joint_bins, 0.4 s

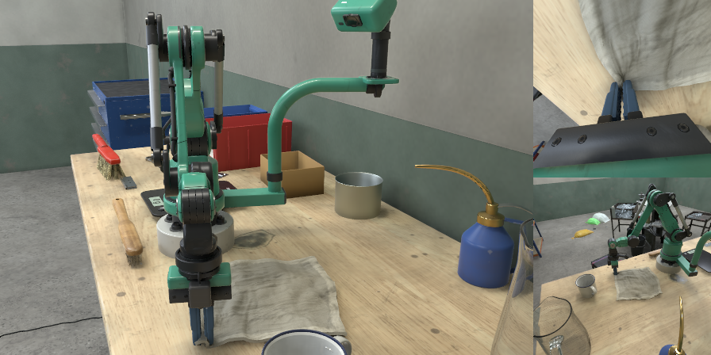R joints -2 35 150 0 90 3, 313 10 16, 0 0 -100, 1 100 0, 4. Camera 881 23 410, -94 12 -30, 13 99 -1

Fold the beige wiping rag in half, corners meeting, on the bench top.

119 106 106 128 128 137 6
